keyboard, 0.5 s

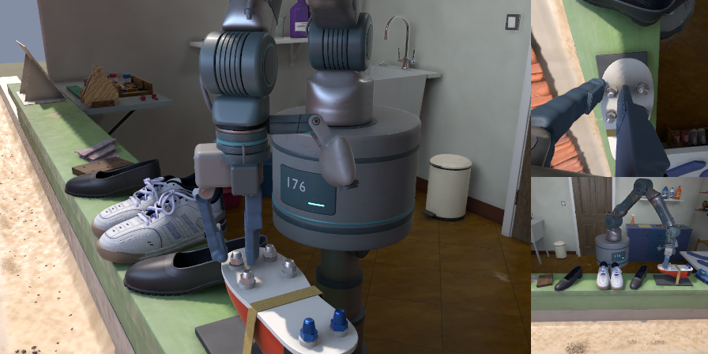R -30 324 632, 0 100 1, 100 0 9, 24. Base. Camera 470, 0 33 95, 100 1 0

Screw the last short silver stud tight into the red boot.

> a8 w8 q64 l1
